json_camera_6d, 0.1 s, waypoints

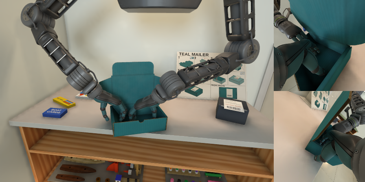R -103 115 682, 4 93 37, 97 -13 20, 45, tips 15 21 124, 21 80 125, 4 82 125, -12 74 121. L 31 126 696, 1 88 48, 97 11 -21, 70, tips 15 -3 124, 21 -90 126, 4 -88 125, -13 -90 121. Base. Camera 387, 2 -93 -36
{"right": {"position": [-0.103, 0.115, 0.682], "rotation": [-0.235, -0.349, 0.907, 0.971, -0.126, 0.203], "gripper": 0.045, "thumb": [0.015, 0.021, 0.124], "index": [0.021, 0.080, 0.125], "middle": [0.004, 0.082, 0.125], "ring": [-0.012, 0.074, 0.121]}, "left": {"position": [0.031, 0.126, 0.696], "rotation": [0.235, -0.466, 0.853, 0.972, 0.107, -0.209], "gripper": 0.070, "thumb": [0.015, -0.003, 0.124], "index": [0.021, -0.090, 0.126], "middle": [0.004, -0.088, 0.125], "ring": [-0.013, -0.090, 0.121]}, "base": [0.000, 0.000, 0.000]}

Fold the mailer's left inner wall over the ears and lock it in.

{"right": {"position": [-0.106, 0.123, 0.685], "rotation": [-0.233, -0.353, 0.906, 0.972, -0.113, 0.205], "gripper": 0.042, "thumb": [0.015, 0.025, 0.124], "index": [0.021, 0.079, 0.125], "middle": [0.004, 0.082, 0.125], "ring": [-0.012, 0.076, 0.121]}, "left": {"position": [0.038, 0.137, 0.700], "rotation": [0.231, -0.480, 0.846, 0.972, 0.079, -0.221], "gripper": 0.071, "thumb": [0.015, -0.003, 0.124], "index": [0.021, -0.090, 0.126], "middle": [0.003, -0.092, 0.129], "ring": [-0.012, -0.091, 0.122]}, "base": [0.000, 0.000, 0.000]}
